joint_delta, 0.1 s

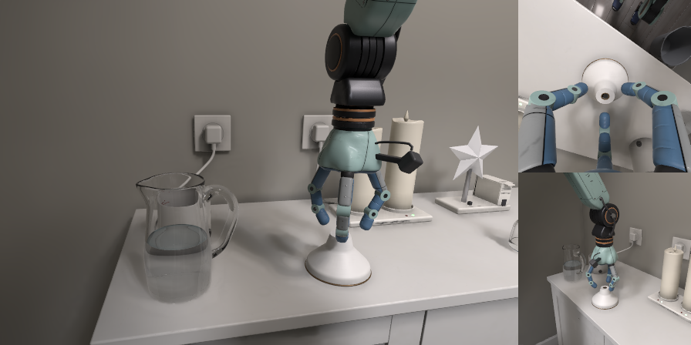R joints 0 21 117 0 34 -91, 408 -3 79, -1 0 -100, -1 100 0, 56, tips 0 -36 146, 31 18 146, -31 18 146. Torso joints 248. Camera -41 237 294, 94 -21 -27, -22 -98 2

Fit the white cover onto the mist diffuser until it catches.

R500522506500471500494t500503499i496497499m504497499
